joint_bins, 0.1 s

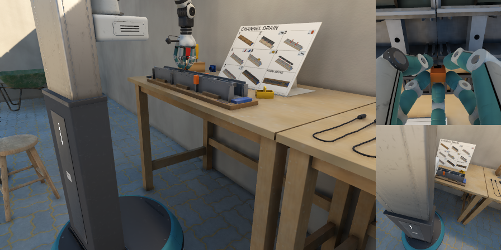R joints -7 32 120 2 29 -19, 493 60 959, -3 2 -100, 91 40 -2, 24, tips 0 -24 147, 23 -8 147, 10 13 151, -12 16 147, -16 -6 151. Torso joints 804. Base. Camera -383 -900 1100, 64 69 -34, 73 -68 -1

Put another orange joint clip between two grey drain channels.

128 129 128 128 127 128 14 128 128 128 128 128 128 128 128 128 128 128 128 128 128 128 128 128 128 128
